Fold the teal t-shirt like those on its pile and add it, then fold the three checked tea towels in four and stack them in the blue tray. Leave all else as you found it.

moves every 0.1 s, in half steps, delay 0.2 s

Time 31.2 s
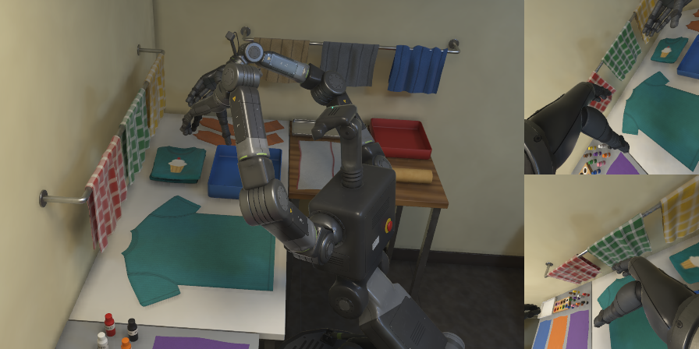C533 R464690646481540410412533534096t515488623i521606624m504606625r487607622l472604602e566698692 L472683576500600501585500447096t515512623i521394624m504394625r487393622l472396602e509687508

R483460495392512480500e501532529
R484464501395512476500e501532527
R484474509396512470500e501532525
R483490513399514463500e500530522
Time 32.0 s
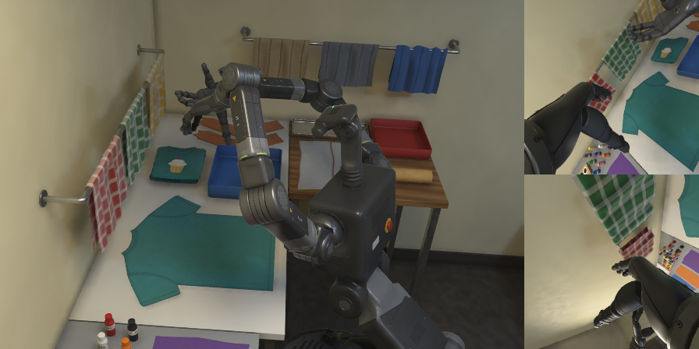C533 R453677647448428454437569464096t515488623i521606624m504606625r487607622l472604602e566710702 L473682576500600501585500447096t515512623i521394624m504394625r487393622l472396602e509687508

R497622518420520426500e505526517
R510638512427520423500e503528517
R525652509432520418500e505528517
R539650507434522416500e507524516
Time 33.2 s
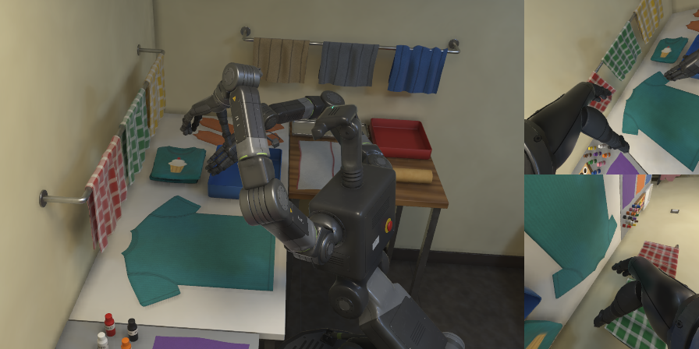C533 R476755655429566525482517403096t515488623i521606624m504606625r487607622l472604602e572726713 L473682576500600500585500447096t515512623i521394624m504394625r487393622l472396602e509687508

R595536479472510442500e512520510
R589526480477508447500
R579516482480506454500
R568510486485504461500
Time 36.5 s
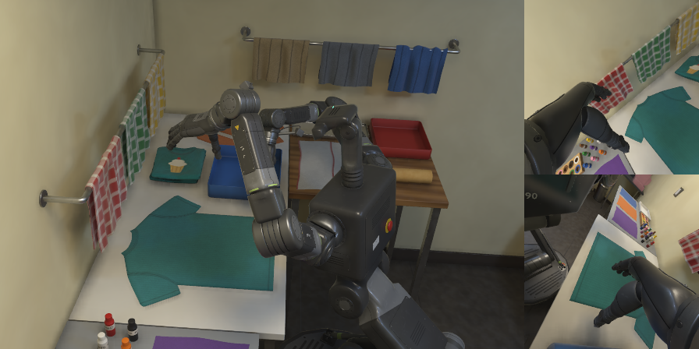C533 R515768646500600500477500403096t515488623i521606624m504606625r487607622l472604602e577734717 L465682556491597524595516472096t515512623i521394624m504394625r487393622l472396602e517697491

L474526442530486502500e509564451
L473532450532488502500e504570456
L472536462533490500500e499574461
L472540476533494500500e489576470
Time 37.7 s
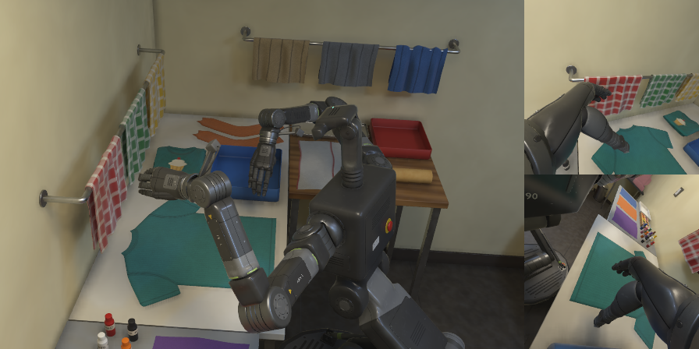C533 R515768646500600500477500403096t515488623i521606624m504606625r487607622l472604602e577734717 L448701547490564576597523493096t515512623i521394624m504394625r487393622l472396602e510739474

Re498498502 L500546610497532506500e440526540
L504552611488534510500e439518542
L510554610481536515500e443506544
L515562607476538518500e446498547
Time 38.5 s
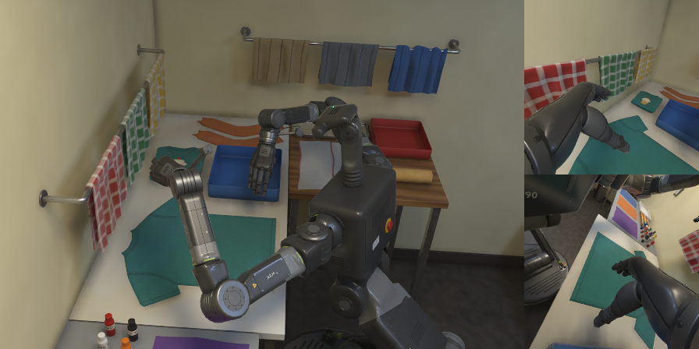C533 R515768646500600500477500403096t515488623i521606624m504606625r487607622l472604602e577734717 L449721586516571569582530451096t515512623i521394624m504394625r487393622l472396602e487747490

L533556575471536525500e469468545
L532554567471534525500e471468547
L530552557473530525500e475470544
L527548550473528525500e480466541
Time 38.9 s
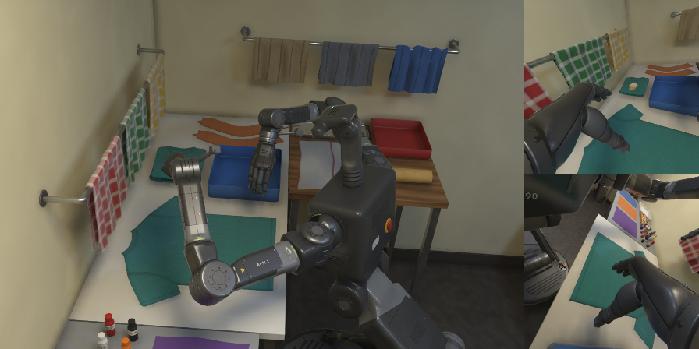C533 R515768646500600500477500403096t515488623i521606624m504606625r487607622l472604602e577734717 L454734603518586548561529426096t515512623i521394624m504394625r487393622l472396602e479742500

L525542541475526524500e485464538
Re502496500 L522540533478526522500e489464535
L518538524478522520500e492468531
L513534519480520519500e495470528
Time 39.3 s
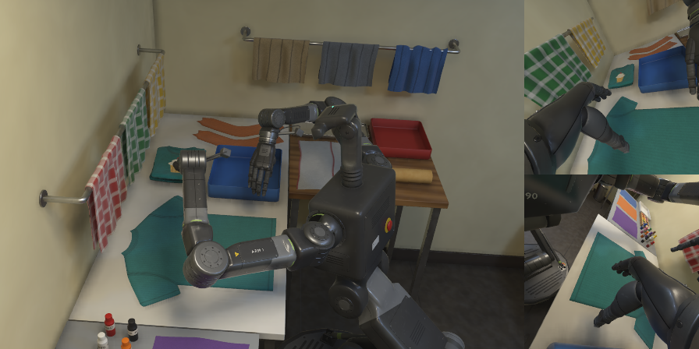C533 R515768646500600500477500403096t515488623i521606624m504606625r487607622l472604602e577734717 L459746614509596525537520409096t515512623i521394624m504394625r487393622l472396602e475735509

L511526516483518517500e497468526
L510524510483516515500e498474522
L507522505485512514500e499480518
L505516505488510512500e499482516
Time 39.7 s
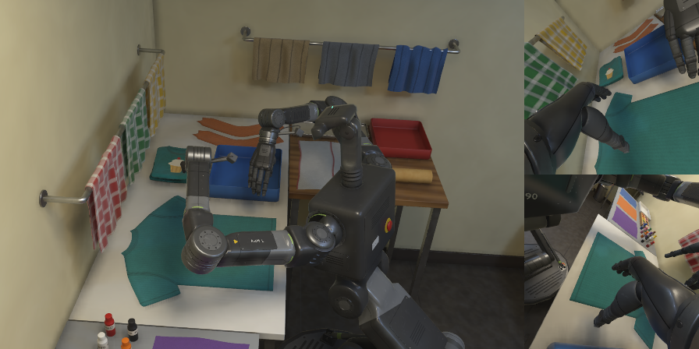C533 R515768646500600500477500403096t515488623i521606624m504606625r487607622l472604602e577733717 L462753618498599511521511403096t515512623i521394624m504394625r487393622l472396602e474728514

L504512503490508508500e500486510
L504506503493506505500e500488508
L502502500497502504500
L502498500
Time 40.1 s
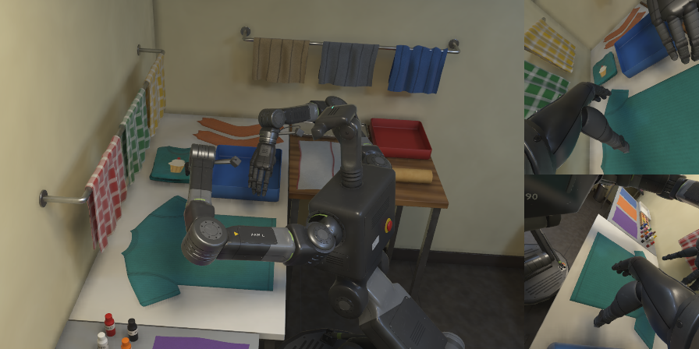C533 R515768646500600500477500403096t515488623i521606624m504606625r487607622l472604602e577734717 L462757619491600502512503401096t515512623i521394624m504394625r487393622l472396602e474725518

hold
hold
hold
hold
L504496499
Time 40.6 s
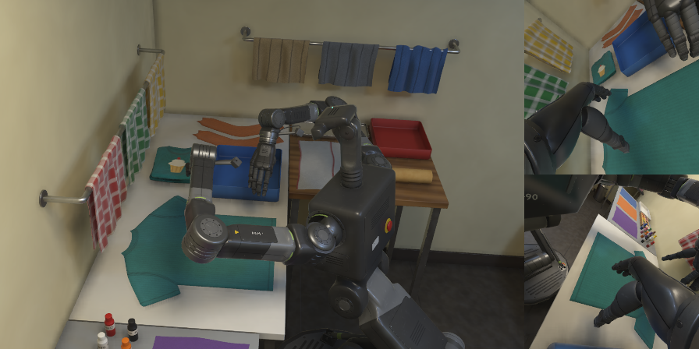C533 R515768646500600500477500403096t515488623i521606624m504606625r487607622l472604602e577734717 L462758619489599501511502401096t515512623i521394624m504394625r487393622l472396602e474724518

hold
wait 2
R502504498t500502501i500498501m500497500r500497500l500498501 L495502515t500498501i500502501m500503500r500503500l500502501
R504510499t500508501i500492501m500492500r500492500l500494503 L487506534t500492501i500508501m500508500r500509500l500506503
R504516499500498500500t500511501i500489501m500488500r500488500l500492504 L480514551500502500500t500489501i500511501m500512500r500512500l500508504
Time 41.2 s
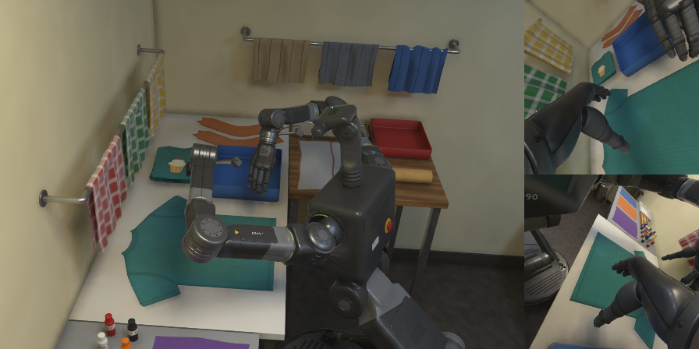C533 R515768646500600500477500403096t515488623i521606624m504606625r487607622l472604602e577734717 L462758619489599501511502401096t515512623i521394624m504394625r487393622l472396602e474724518

R504518501t500512500i500487500m500488500r500488500 L476516561t500488500i500513500m500512500r500512500
R505522497500496500500t500512500i500489500m500488500r500488500l500496502 L473522566500502500500t500488500i500511500m500512500r500512500l500504502
R507526497t500513500i500488500m500488500r500488500l501493503 L471526570t500487500i500512500m500512500r500512500l501507503e485500568
R507528497500496500500t500514500i500488500m500488500r500488500l501489503 L471532570t500486500i500512500m500512500r500512500l501512503
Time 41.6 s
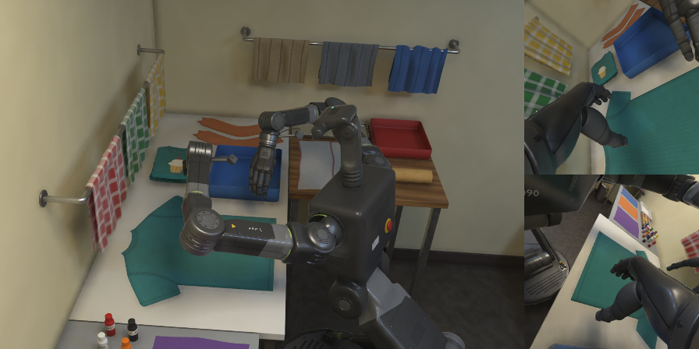C533 R515771646500600500478500403081t515499624i521594625m504595625r488595622l472597606e577735717 L458760628490599501511502401081t515501624i521406625m504405625r488405622l472403606e471724526

R505530497t500513500i500488500m500488500r500488500l501484502 L471534570500502502500t500487500i500512500m500512500r500512500l501516502
R507534495500496500500t500504500i500498500m500499500r500494500l500490501 L469542565t500496500i500502500m500501500r500506500l500510501
R505532495500496500500t501516498i500492499m500496499r500495500l500493500 L468542563t501484498i500508499m500504499r500505500l500507500
R505532497t500501500i500497500m500496500r500497500l499500500 L470544560502502500500t500499500i500503500m500504500r500503500l499500500
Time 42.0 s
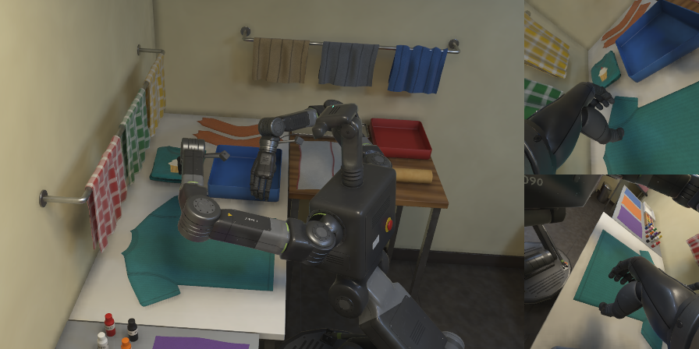C533 R516777645500600500480500402050t515514624i521579625m504581625r488580622l473585610e577738718 L452767642490599500510501400051t515486624i521421625m504420625r488420622l473416610e468725541

R505534497500498500500t500502500m500495500l500497500 L470546560t500498500m500505500l500503500
R507536495500496500500t499500500i500499500m500499500 L471548556t500499500i500502500m500501500e498532565
R507538495t500498500i501500500m500499500 L469552555502502500500t500502500i501500500m500501500e502532565
R505538495500496500500i501500500 L470556549i500499500
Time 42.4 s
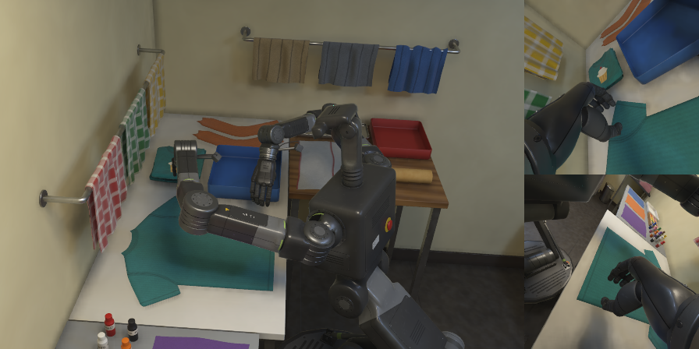C533 R517784645500600500482500402039t515521624i521574625m504576625r488575622l472579609e577742718 L446776655490600500508501400039t515479624i521426625m504424625r488425622l472421610e467731554

R505536497i500501500 L473556544500502500500i500499500
R505536495 L479556535500502500500
R505532497 L482550529
R503524496 L484542521
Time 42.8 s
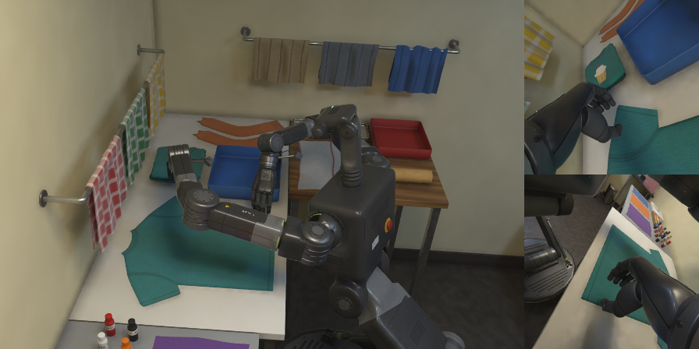C533 R518792644500600500484500401040t515519624i522574625m504575625r488575622l473577609e577746719 L439788665491600500507501400040t515480624i521426625m504425625r488425622l473423610e467738567

R505520497500498500500 L487534516500500500500
R503510496 L492520509
hold
hold
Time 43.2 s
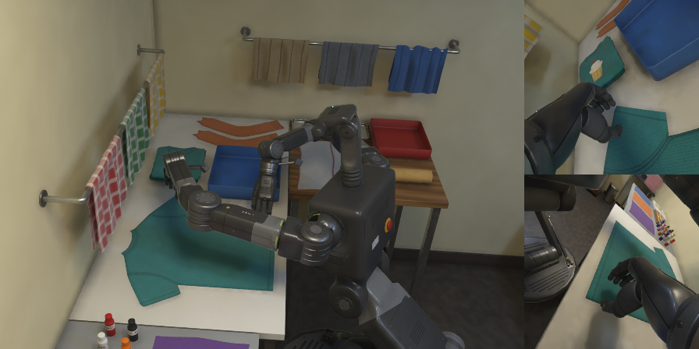C533 R518798644500600500485500401040t515519624i521575625m504575625r488575622l473577609e577749719 L436797670491600500506501400041t515481624i521426625m504425625r488425622l473423610e469745574

hold
hold
hold
R500498498 L501496496
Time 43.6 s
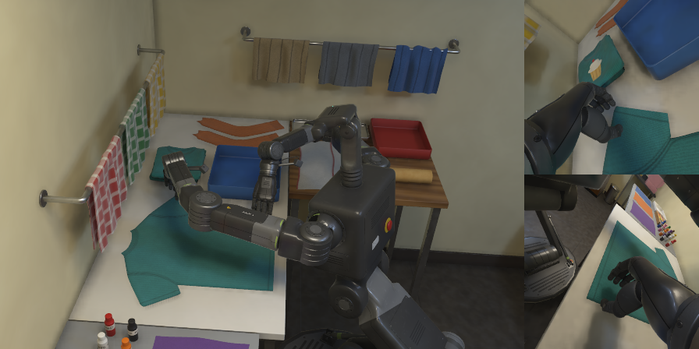C533 R518798643500600500485500401040t515519624i521575625m504575625r488575622l473577609e577750719 L436798671491600500506501400041t515481624i521426625m504425625r488425622l473423610e469746575

hold
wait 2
R503504496t500502500i500498500m500498500r500498500l500499500 L500502498t500498500i500502500m500502500r500502500l500501500
R503510496t500504500m500499500l500498500 L501508496t500496500m500501500l500502500
R503516496t501516497i500492499m500496499 L503516496500502498500t501485498i500507499m500504499
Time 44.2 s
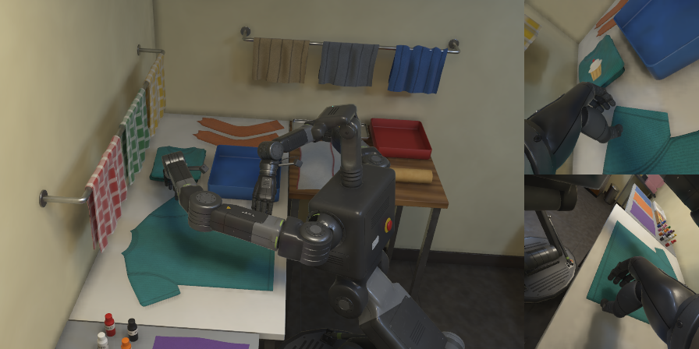C533 R518798643500600500485500401040t515519624i521575625m504575625r488575622l473577609e577750719 L435798671491600500506501400041t515481624i521426625m504425625r488425622l473423610e469746575

R503516496t500502500i500499500m500499500e500502500 L503518496t500498500i500501500m500501500
R505516495t501512498i500493499m500495499 L503518496500500498500t500489498i500507499m500504499
R505516495t499492502i500503501m500501501 L505514497t499507502i500497501m500499501
R505514497 L505514497t499506501
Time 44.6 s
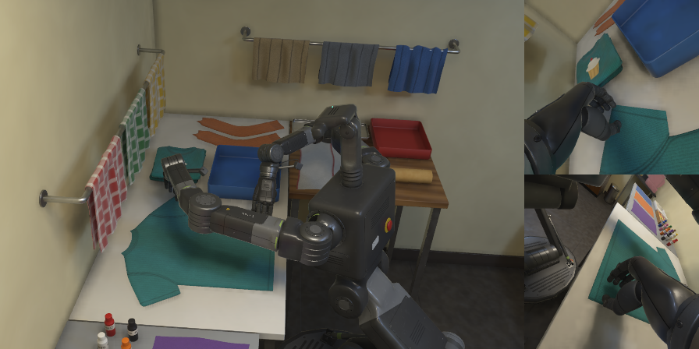C533 R519801643500600500485500401028t516528623i521570625m504572625r488573622l473576609e577751719 L435801670492600500506501400029t516473623i521430625m504428625r488427622l473425610e469748575

R502512498 L503510496
R502506498
L500500498i500499500
Ri500501500
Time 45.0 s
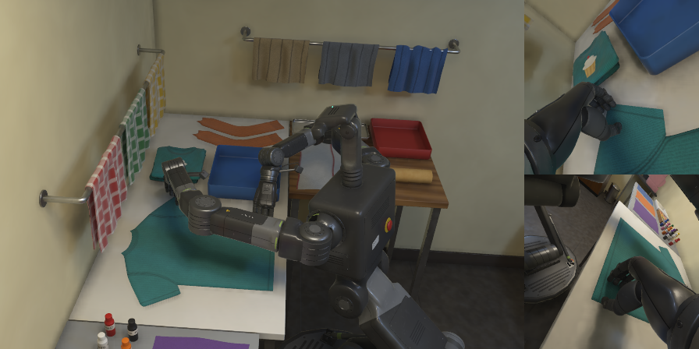C533 R519804643500600500485500401034t515522624i521572626m504572625r488573622l473575609e577752719 L436804670493600500506501400035t515478624i521429626m504428625r488427622l473425610e469749574

hold
hold
R500502498t500506500i500495500m500495500r500495500l500496500 L500502498t500495500i500505500m500506500r500505500l500504500
hold
Ri500495500m500495500r500495500l500496500 Li500505500r500505500
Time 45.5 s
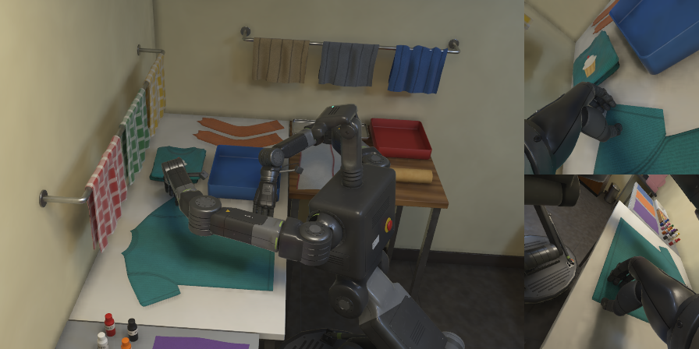C533 R519805642500600499485499401035t515521625i521571625m504572625r488573622l473575609e577752719 L436804670493600501506501400036t515479624i521429625m504428626r488427622l473425610e469749574

R502504500502500500500t500505500i500495500m500495500r500495500l500496500 Lt500495500i500505500m500506500r500505500l500505500
Rt500505500i500495500m500495500r500495500l500495500 Li500505500m500506500r500505500
Rt500505500i500495500m500495500r500495500l500495500 Lt500496500i500505500m500506500r500505500l500505500
Rt500505500i500495500m500495500r500495500l500494500 Lt500495500i500505500m500506500r500505500l500506500
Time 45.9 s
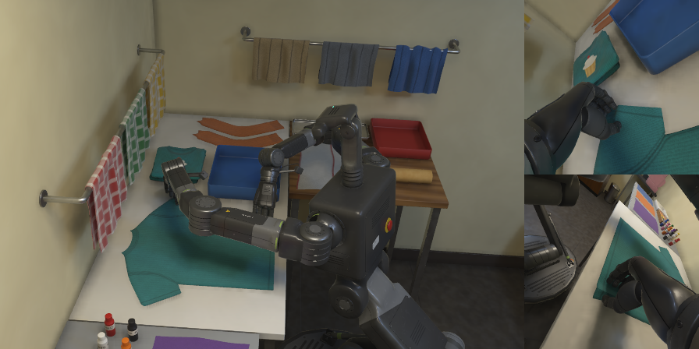C533 R519805642500600499485499401024t515527625i521566625m504567625r488567622l472571610e577752718 L436804670493600501506501400025t515474624i521434625m504434626r488433622l472429610e469750575

Rt500505500i500495500m500495500r500495500l500494500 Lt500495500i500505500m500506500r500505500l500506500
Rt500505500i500495500m500495500r500495500l500494500 Lt500495500i500505500m500506500r500505500l500506500
Rt500505500i500495500m500495500r500495500l500494500 Lt500495500i500505500m500506500r500505500l500506500
Rt500505500i500495500m500495500r500495500l500494500 Lt500494500i500505500m500506500r500505500l500506500
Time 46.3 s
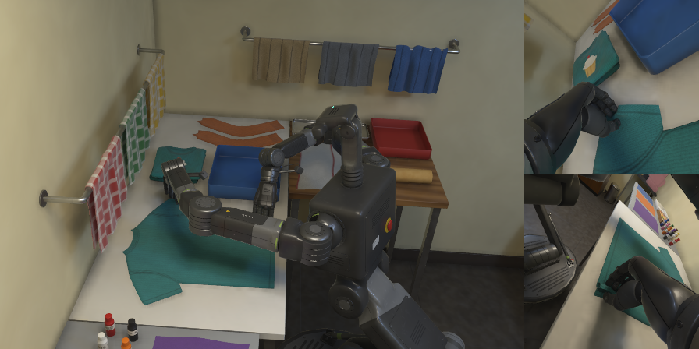C533 R519805642500600500485500401011t515534625i521559625m504560625r488560622l472563610e577752718 L436804670493600501506501400012t515468625i521440625m504443626r488440622l472437610e469750575

Rt500506500i500495500m500495500r500495500l500494500 Lt500494500i500505500m500506500r500505500l500506500
Rt500507500i500494500m500495500r500494500l500494500 Lt500494500i500505500m500506500r500505500l500506500
Rt501508499i500494499m500494500r500494500l500494500 Lt500493499i500505499m500505499r500505500l500506500
Rt501509498i500492498m500494499r500494500l501494500 Lt500492499i500506499r500506500l501506499
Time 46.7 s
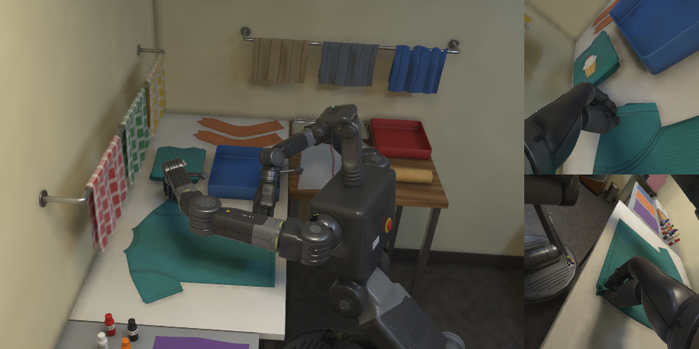C533 R519804642500600500485500401003t514537625i521555626m504555626r488554622l472556610e577752718 L436804670493600501506501400000t515463625i521446626m504449626r488446622l472445610e469750575

Rt501504498i500496499m500496499 Lt500492499
Rt502521492i499488496m500495497 Lt502481493i499509496m500506496
Rt504536483i498481491m501491494 L502504498t504465483i498517492m501511494
R502504500t507547474i497475487m501488493 Lt506455473i497524487m502514492
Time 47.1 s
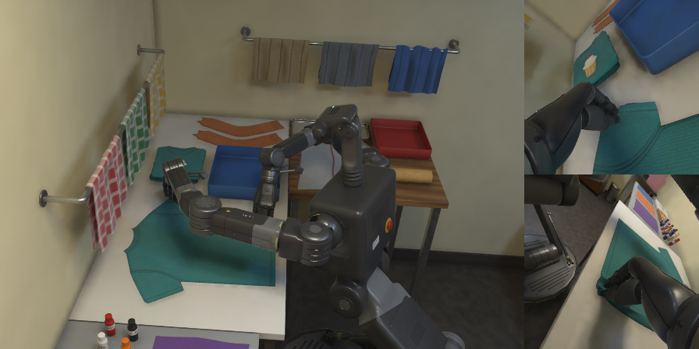C533 R519804642500600500485500401001t514537626i522553626m504552626r488548622l473549610e577752718 L436804670493600501506501400000t515462626i521448626m504451626r488452622l473451609e469750575

Lt506456474
Li497524488
hold
R500500498 L503498496500500498500
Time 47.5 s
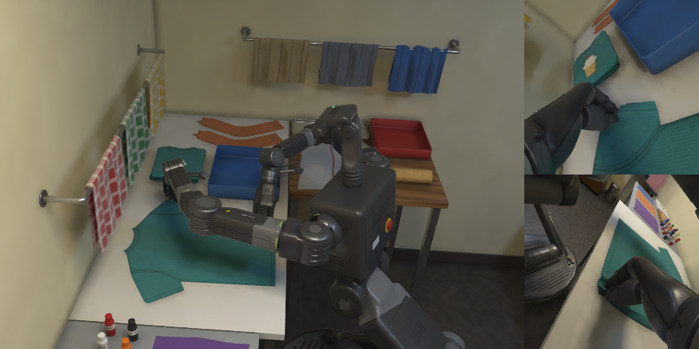C533 R519804642500600500485500401000t514539625i521552626m502554626r488548622l473549610e577752718 L436804670493600501506501400000t515459625i522448626m503453626r488453622l473451609e469750575

R501494496502500498500 L503490494502500498500
R501486494504500499500 L501482492e496488489
R501478492 L500472492504500501500e496482487
R501474492504500501500 L502468490506500501500t506460476
R503474493504500501500 L502470490i496526487
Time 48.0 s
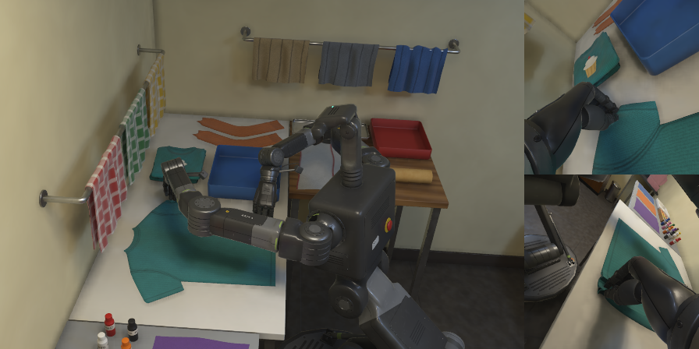C533 R519804642501600501485501401000t514539625i521552626m502554626r488547622l473549610e576751718 L436803670493600501506502400000t515457624i522446626m503452626r488453622l473451609e469749573

R501478494504500501500 L501476492504500499500
R501482496504500499500 L501480496
L501488496
R501494496
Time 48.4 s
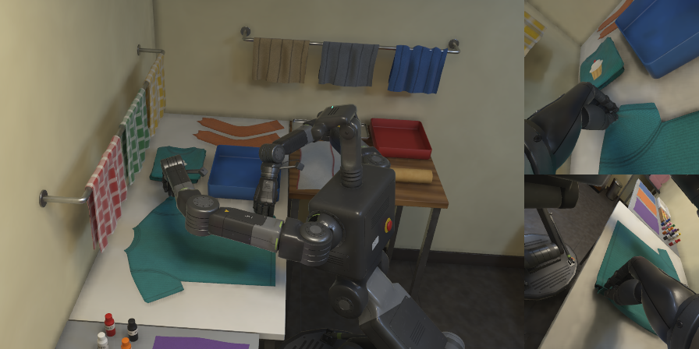C533 R519799641500600504485504401000t514539625i521552626m502554626r488547622l473549610e575748718 L436798668493600505506505400000t515456624i523446627m503452626r488453622l473451609e468746570

hold
hold
hold
hold
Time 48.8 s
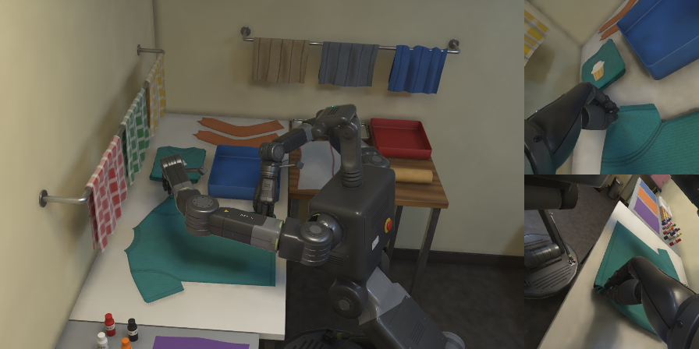C533 R519798641501600505485505401000t514539625i521552626m502554626r488547622l473549610e574747717 L436796668494600505506506400000t515456624i523446627m503452626r488453622l473451609e467745569

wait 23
R501496494502500500500 L502488488504500501500
R502494490504500501500 L500478478506502503500
R501492484506498501500 L500468467506502503500
R502492480506498499500 L501466462506504503500
R502490478508498500500 L500462457507504503500
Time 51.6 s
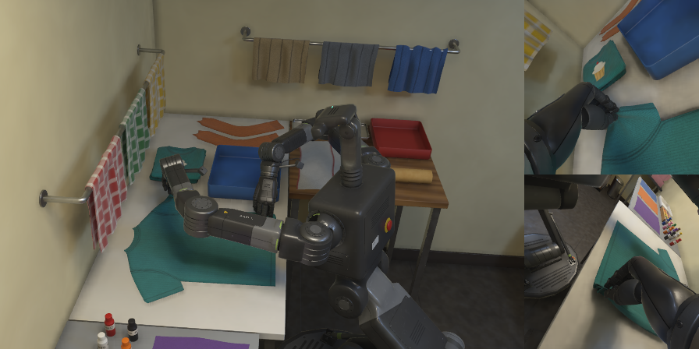C533 R519797640501600506485506401000t514539625i521552626m502554626r488547622l473549610e573746717 L436795666493599507506507400000t515455624i523446627m503452626r488453622l473451609e467745566

R502488478508498500500e474476485 L499460453507504503500
R500486480510498500500 L499458451508504501500
R502486480510498500500 L499458451508504501500
R501486482510498500500 L499460451508502501500e500486445
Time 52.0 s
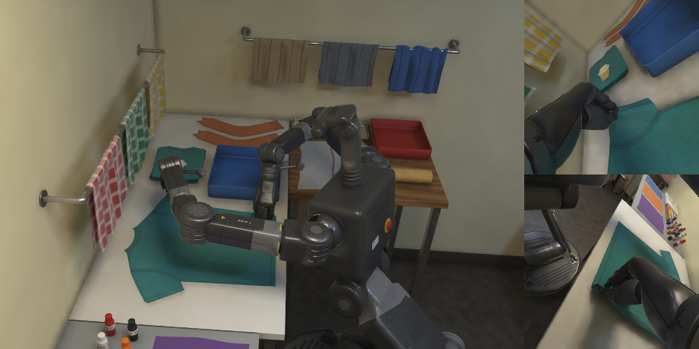C533 R519796636500599511487511402000t514539625i521552626m502554626r488547622l473549610e568743715 L435788659490599512503512401000t515455624i523446627m503452626r488453622l473451609e465743556

R501486482511500498500 L499460451508502501500
R501486482513500498500 L499464449508502501500
R502490480513498498500 L500474445508504501500
R501494482514498499500 L499488441510506500500
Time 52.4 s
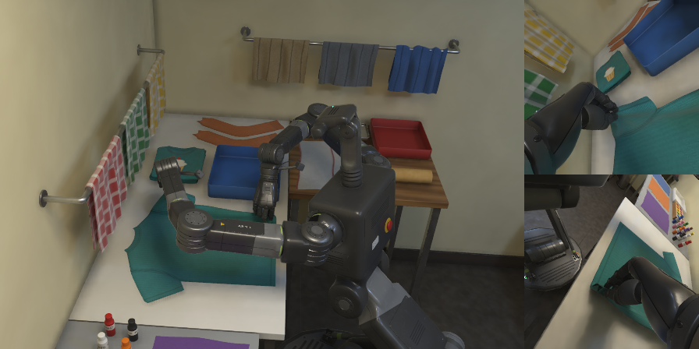C533 R519793633501598518488518402000t514539625i521552626m502554626r488547622l473549610e563738711 L434780649489598518501518402000t515455624i523446627m503452626r488453622l473451609e465740544

R501500482514498499500 L497502438514506499500
R501506484516498499500 L497516440514506499500
R503508484516498499500 L499520443514506499500
R505510487514498499500 L498524445514506499500
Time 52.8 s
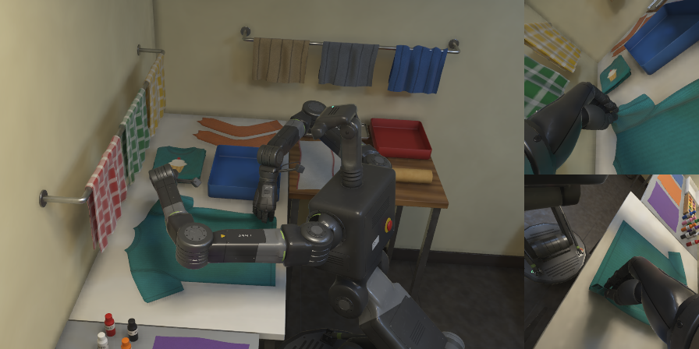C533 R519792630502596528489528405000t514539625i521552626m502554626r488547622l473549610e557733706 L434777638490596525498525403000t515455624i523446627m503452626r488453622l473451609e466743531

R504510491512498500500 L498528445513506498500
R503512493510498500500 L500532447511506498500
R503514493508498500500 L499534451511506496500e518526457
R503514493509498498500 L501536453511506496500
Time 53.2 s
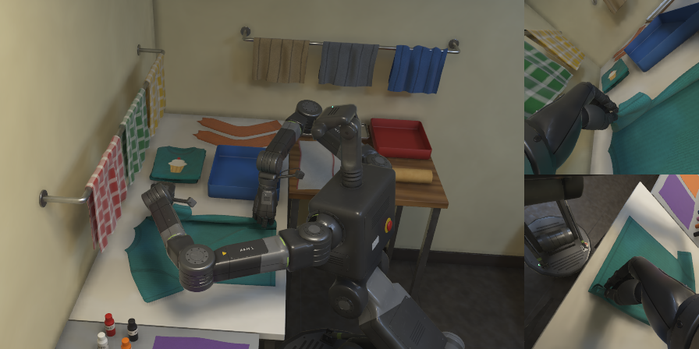C533 R519794627503593538491538408000t514539625i521552626m502553626r488547622l473549610e551731701 L433782626492593535494535406000t515455624i523446627m503452626r488453622l473451609e469751519

R503514494508498500500 L498538455509504498500
R501512494508498500500 L500540457509504498500
R503514494 L500540459507504497500
R503512496504498499500e488496486 L500538465506504499500
